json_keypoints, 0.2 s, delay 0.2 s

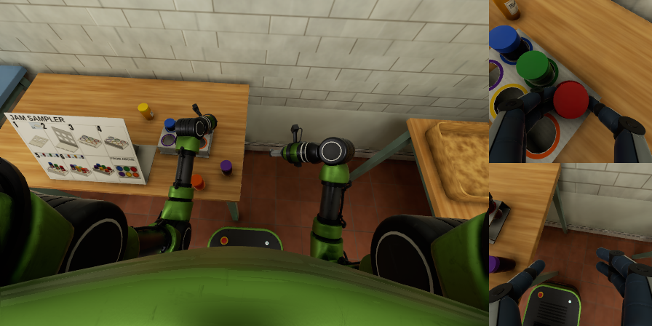R 449 -126 167, 53 15 -84, 26 -97 -1, 76, tips 0 -47 145, 12 46 147, -12 46 147. L 594 219 71, 43 33 -84, 56 -83 -3, 39, tips 0 29 145, 12 -27 146, -12 -28 146. Base. Camera 92 3 821, 41 2 -91, 6 -100 0
{"right": {"points": [385.4, -143.0, 267.4, 436.3, -79.1, 167.2, 460.9, -171.9, 166.5], "thumb": [0.0, -47.1, 145.4], "index": [11.5, 45.9, 146.7], "middle": [-11.5, 45.9, 146.7]}, "left": {"points": [541.9, 179.7, 171.6, 610.5, 194.7, 70.0, 577.3, 243.4, 71.8], "thumb": [0.0, 28.7, 145.3], "index": [11.5, -26.9, 146.0], "middle": [-11.5, -27.7, 146.3]}, "base": [0.0, 0.0, 0.000]}

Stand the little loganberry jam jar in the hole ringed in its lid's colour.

{"right": {"points": [385.2, -143.1, 267.4, 436.1, -79.0, 167.2, 460.8, -172.4, 166.5], "thumb": [0.0, -47.4, 145.4], "index": [11.5, 45.7, 146.8], "middle": [-11.5, 45.7, 146.8]}, "left": {"points": [541.4, 181.5, 168.7, 605.8, 202.5, 67.2, 580.8, 239.3, 68.7], "thumb": [0.0, 8.4, 139.2], "index": [11.5, -11.6, 142.2], "middle": [-11.5, -10.8, 141.5]}}
